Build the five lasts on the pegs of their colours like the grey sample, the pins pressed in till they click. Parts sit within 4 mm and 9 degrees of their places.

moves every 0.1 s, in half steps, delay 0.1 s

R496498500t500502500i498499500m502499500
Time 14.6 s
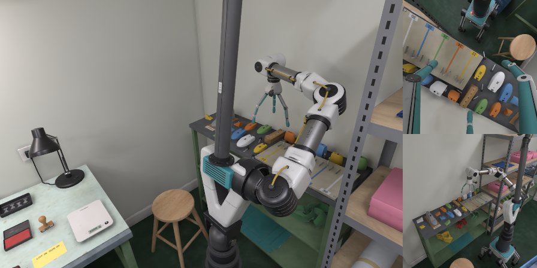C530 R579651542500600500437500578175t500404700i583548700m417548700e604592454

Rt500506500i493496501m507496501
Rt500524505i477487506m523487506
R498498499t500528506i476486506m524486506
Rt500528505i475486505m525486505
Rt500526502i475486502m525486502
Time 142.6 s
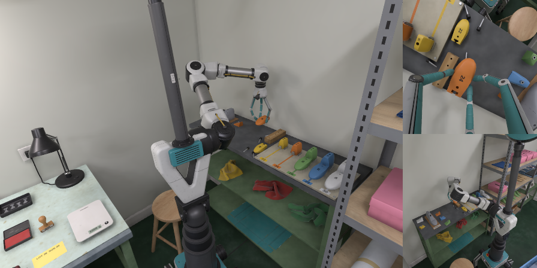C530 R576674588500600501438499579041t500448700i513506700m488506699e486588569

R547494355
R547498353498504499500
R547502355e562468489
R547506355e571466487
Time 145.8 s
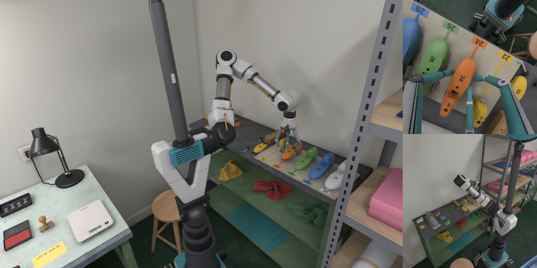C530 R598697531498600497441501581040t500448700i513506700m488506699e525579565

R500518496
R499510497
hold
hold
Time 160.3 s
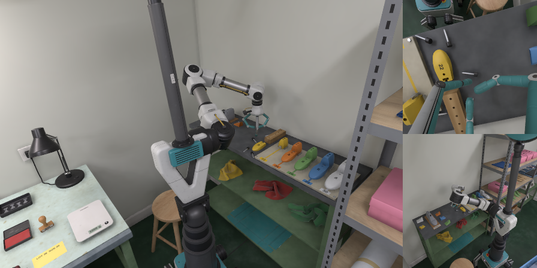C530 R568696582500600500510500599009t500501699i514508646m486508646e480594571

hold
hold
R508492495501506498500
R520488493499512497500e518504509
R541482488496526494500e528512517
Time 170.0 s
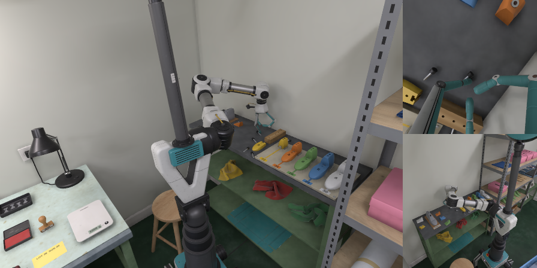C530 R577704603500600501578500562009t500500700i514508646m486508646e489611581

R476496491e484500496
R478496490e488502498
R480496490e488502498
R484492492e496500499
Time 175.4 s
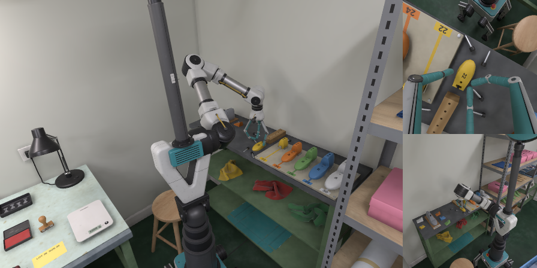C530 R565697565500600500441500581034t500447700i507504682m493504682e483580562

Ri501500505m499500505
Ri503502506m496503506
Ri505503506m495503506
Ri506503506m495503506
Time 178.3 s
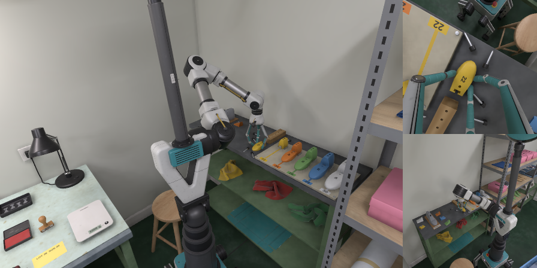C530 R565703565500600500441500581037t500455699i512509701m488509701e485582564

hold
hold
hold
R500490496
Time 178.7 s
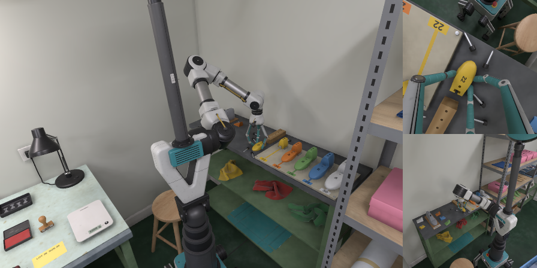C530 R565703565500600500441500581037t500455699i512508700m488508701e485582564

R503482493
R515468482501500503500
R529460468e537478493
R552456447503500503500
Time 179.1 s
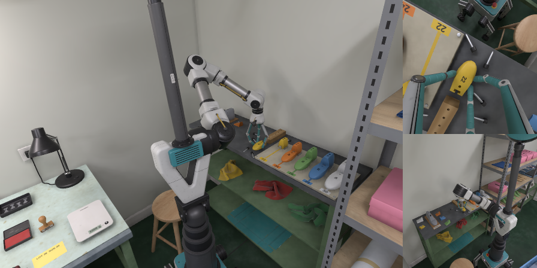C530 R567699563500600500441500581037t500455699i512509700m488508701e487580563

R569458430503498503500
R579462421503498503500
R579468423
R565476435501498503500
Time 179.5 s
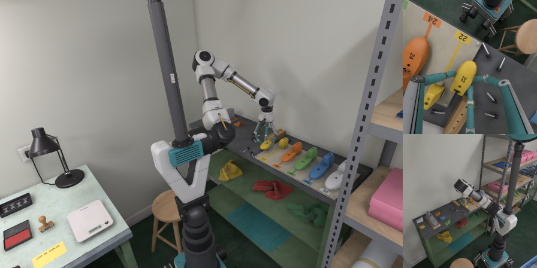C530 R578694553498600502440497580037t500455699i512509700m488508701e500575562

R547482449e566490495
R527488469
R513492483
hold
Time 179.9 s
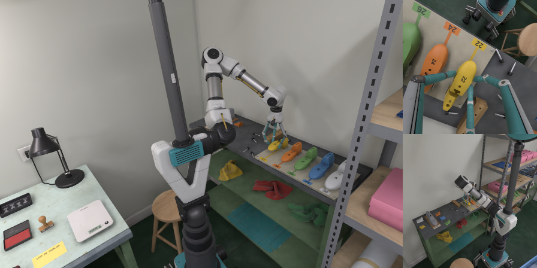C530 R584692547497600502440496580037t500455699i512509700m488508701e507573561

hold
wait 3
R501498498
R504500501
R507504503
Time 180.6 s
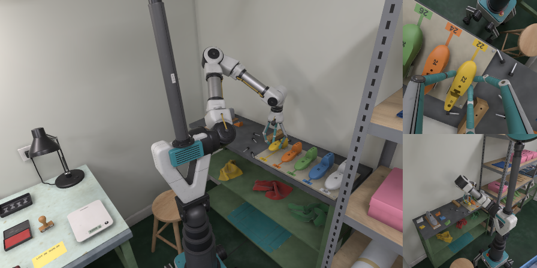C530 R584692547497600502440496580037t500455699i512509700m488508701e508573561

R509506505501498498500
R509510505
R507510505
R504514501
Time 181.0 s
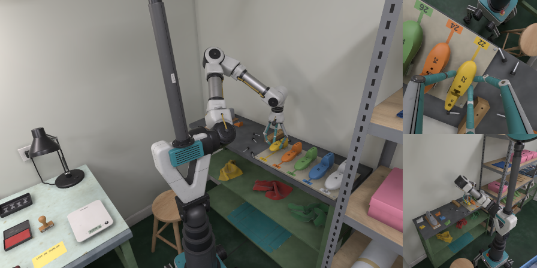C530 R586693548497600502439497579037t500455699i512509700m488508701e509574562

R503518499
R501524498
R499526497
R499522497
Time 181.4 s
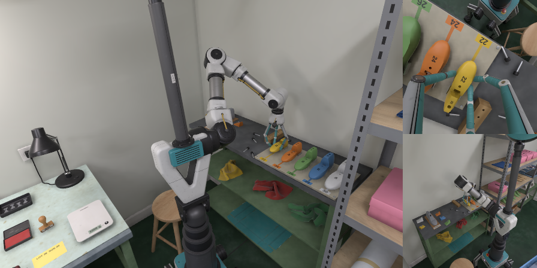C530 R586697548497600502439497579037t500455699i512509700m488508701e511575563

R499516497
R499510497500502500500
hold
hold
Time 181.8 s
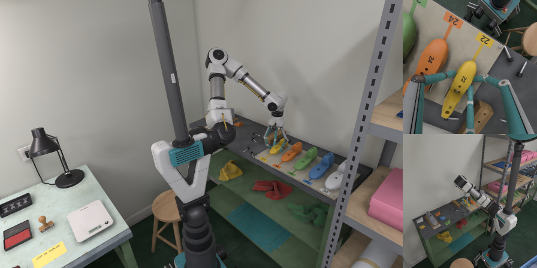C530 R586700548497600502439497580037t500455699i512509700m488509701e513576563

hold
Rt500491500i510506500m490506500
Rt500485500i511506499m489506499
Rt500480499
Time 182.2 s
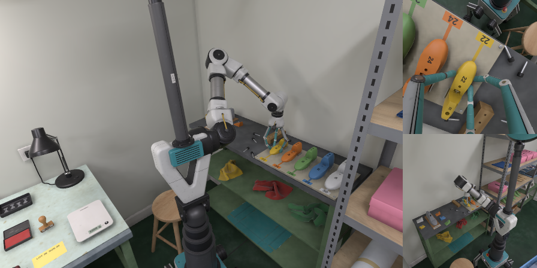C530 R586700548498600502440497580057t500444699i520513700m480513700e512576563

Rt500492499i507504500m493504500
Rt500505500i501500500m499500500
Rt500510501i498498500m502498500
Rt500507501
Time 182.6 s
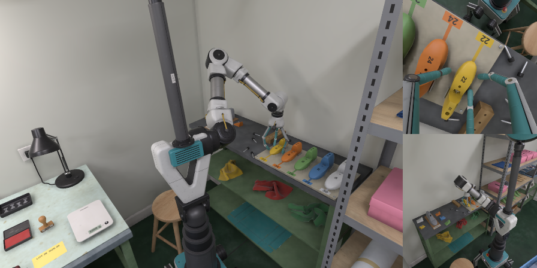C530 R586700548497600502440497580060t500445699i523514700m477514700e513576563

Rt500504500
hold
Rt500501500
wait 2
R499494497
R499490497
R498478499500498500500
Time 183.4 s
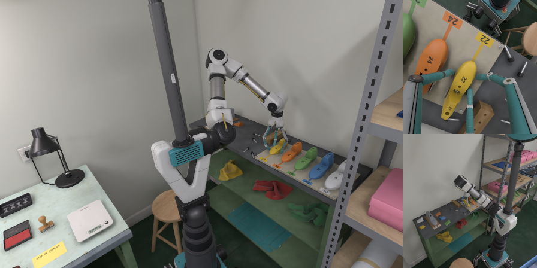C530 R586700548497600502440497580054t500449699i521513700m479513700e512576563

R495468502500496500500
R485456511501490498500
R474448524501482498500
R458440542501472498500e433484479
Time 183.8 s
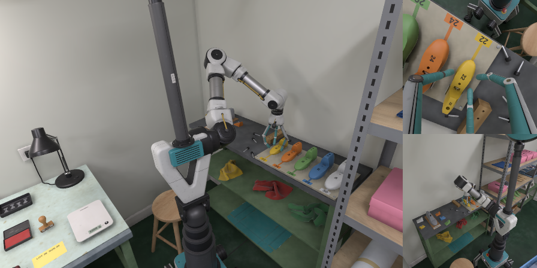C530 R585695549498600502437497578054t500449699i521513700m479513700e507574562

R446438558501462498500
R433444575501452498500
R422450588501442498500
R412462597501436498500
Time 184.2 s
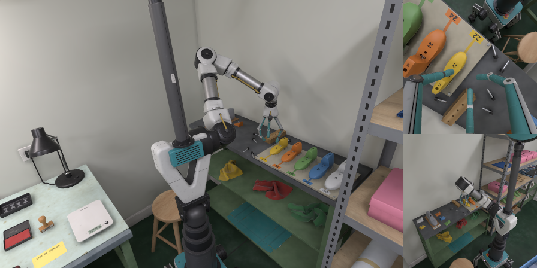C530 R577686559499600502423498563054t500449699i521513700m479513700e493572557

R408470602501434498500e422498470
R406480606501432498500e432500472
R406488606501432498500e443502474
R404494607501432498500
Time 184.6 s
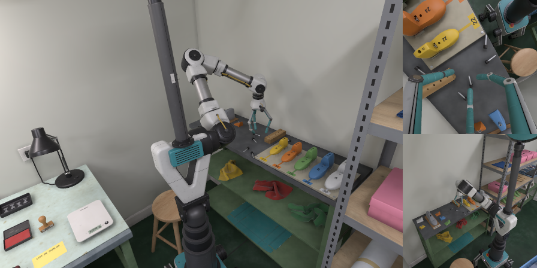C530 R563682575500600501405500533054t500449699i521513700m479513700e480572552

R404496607503432499500
R404500607503432499500
R404504607503432499500e473512498
R404514605500432500500e480516507
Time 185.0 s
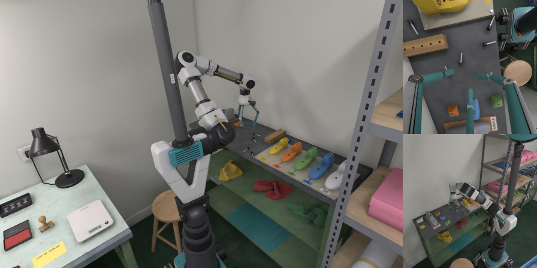C530 R547682594501600501400501492054t500449699i521513700m479513700e472574550

R407522604500432500500e486520514
R411530599500436500500e492524521
R418536593501440498500e494528526
R426536581501448498500
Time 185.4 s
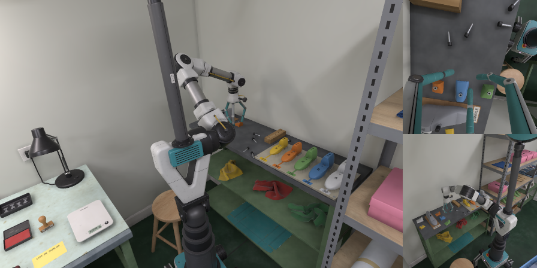C530 R534686608501600500408501461054t500449699i521513700m479513700e469577551

R438534566503456499500
R454526549502468501500
R468518533502478501500
R483508517
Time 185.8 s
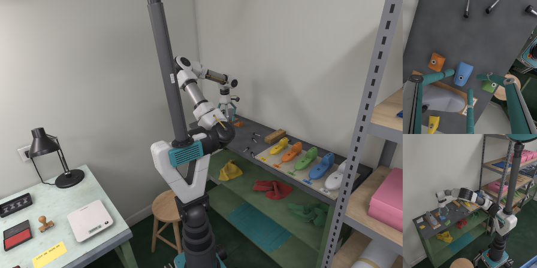C530 R525691619502600501419502441054t500449699i521513700m479513700e468580554

hold
R496500500500498500500
R499498497500498500500
hold
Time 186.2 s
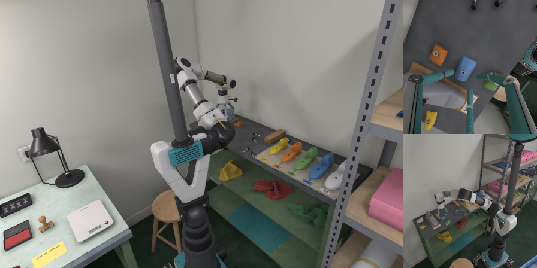C530 R523692621502600501422502438054t500449700i521513700m479513700e468581555

hold
hold
Rt500498500i494496500m506496500
hold
Rt500498500
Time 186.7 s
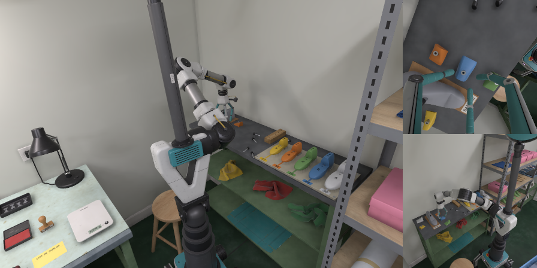C530 R523692621501600501422502437050t500448700i518511700m482511700e468581555

hold
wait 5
R501502498
R501510498
R502528501
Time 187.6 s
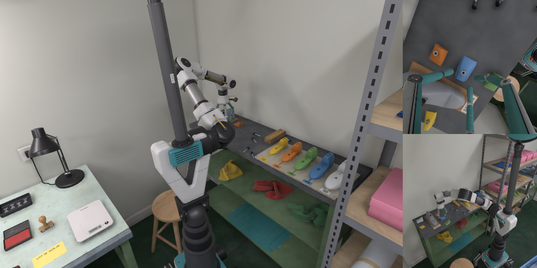C530 R523693621501600501422502438046t500447700i515509699m485509700e468581555

R502544501
R502554501
R501554498
R499542497
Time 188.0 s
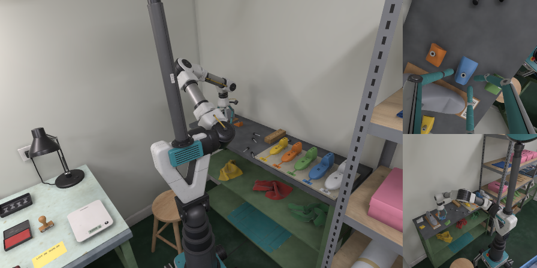C530 R524699621501600501422502437046t500447700i515509699m485509700e469584558

R500528496
hold
R499504497
hold
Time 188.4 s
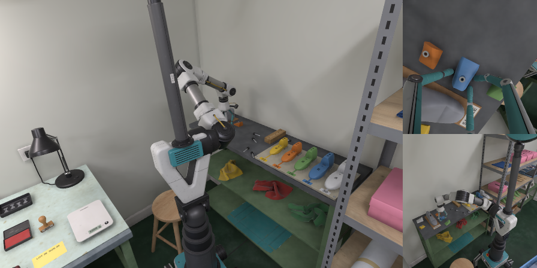C530 R524704621501600501422502437046t500447700i515509699m485509699e469585559

hold
R499498497m499500500
R499496497
R499494497m498500500
Ri501500500
Rm499500500
R499494497m501500500
Ri499500500
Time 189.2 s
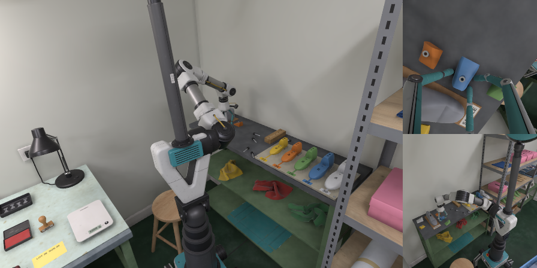C530 R524704621502600501422502438047t500447700i515509699m484509699e469585559

Ri499500500
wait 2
Rt500508500i497498501m503499501
hold
Rt500507500i497498500m503498501
Rt500504500i495497499m505497500
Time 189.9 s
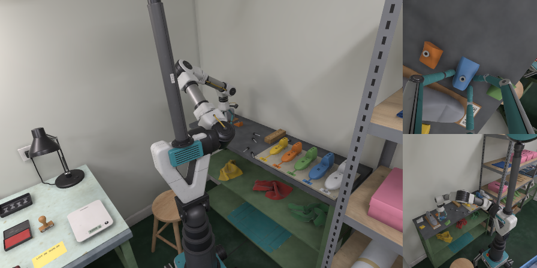C530 R524704621502600501422502438039t500453700i513508701m487508700e469585559

Rt500506500m505497499
Rt500508500i496496499m506496498
Rt500508499i496495499m507495497
Ri496494499m506494497
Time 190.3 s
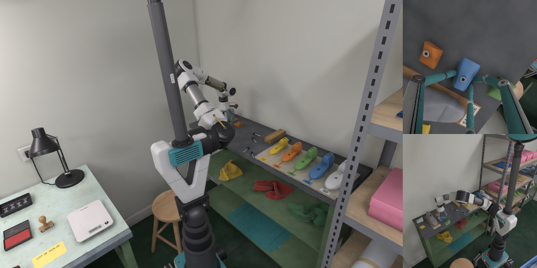C530 R524704621502600501422502437034t500454700i511508701m491507700e469585559

Ri496493499m505493498
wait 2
R505492491500502500500
R511486483500506500500
R523474468502512501500e514482492
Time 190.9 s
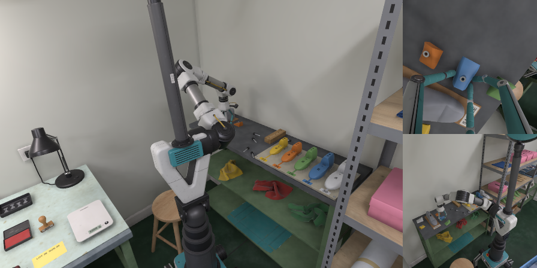C530 R525703620501600501421502439034t500454699i511507701m492506700e469585559

R535462453502516501500
R549448438502522501500
R561436423500528500500
R570428411498532499500
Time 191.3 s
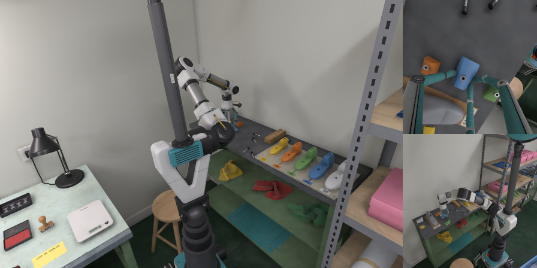C530 R531697613501600502415502447033t500454699i511506701m492506700e471579555

R578424403498536499500
R580428398498538499500e523464474
R583436395500538500500
R584446393500540500500
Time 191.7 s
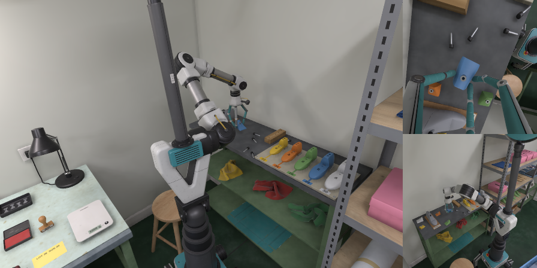C530 R544686598501600501407502465033t500454699i511506701m492506700e473573549

R587458390500540500500
R590470389498542499500
R591482385498542499500e555484508
R594490384498544499500e564484512
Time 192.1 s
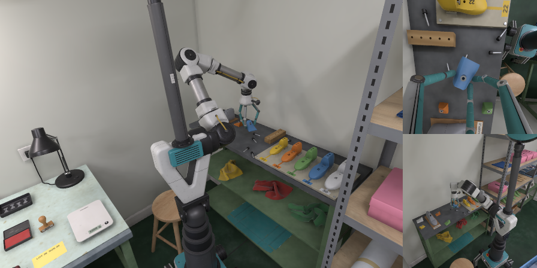C530 R559680579501600501401501489033t500454699i511506701m492506700e479569548

R594494382498544499500e572484513
R594496382498544499500
R594498382498544499500
R594498382498544499500
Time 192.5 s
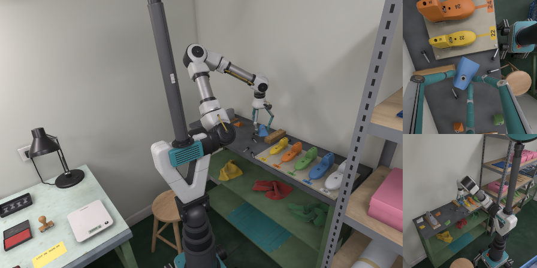C530 R573680563501600501400501510033t500454699i511506701m492506700e490565549

R594498382498542499500
R592498381498542499500e601498515
R592498381498544499500e607498511
R594502382498544499500
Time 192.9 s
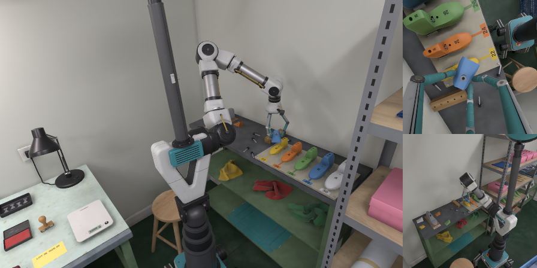C530 R589680543500600500406500535033t500454699i511506701m492506700e505564551

R594506382498544499500
R594512384498542499500e620534528
R592516383499542497500e624550534
R592522383499542497500e629570543
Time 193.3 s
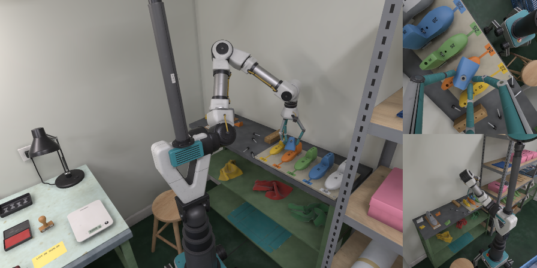C530 R602682528500600500416500554033t500454699i511506701m492506700e524567553

R591524385499542497500e635568528
R590528387498542499500e639578523
R586526392498540499500e634580513
R575522404499536497500e616572504
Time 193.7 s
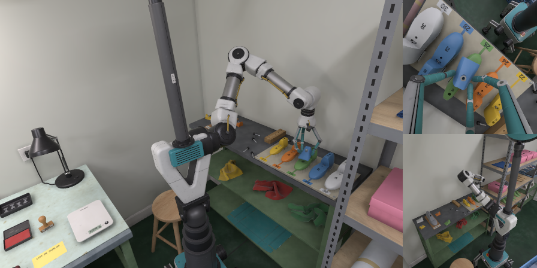C530 R617686511500600499430500571033t500454699i510506701m492506700e545578557

R563518419499530497500e598570501
R545512438499522497500e574560502
R532508455499516497500e555554506
Re534538506
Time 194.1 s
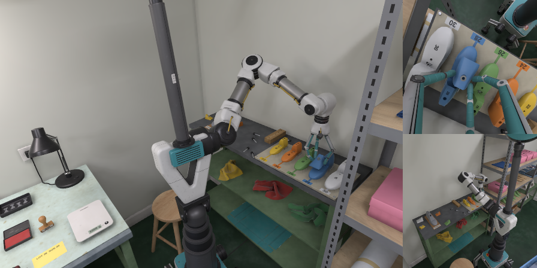C530 R626689500501600499441501581033t500454699i510506701m492506700e558587557

R508500486
hold
hold
hold
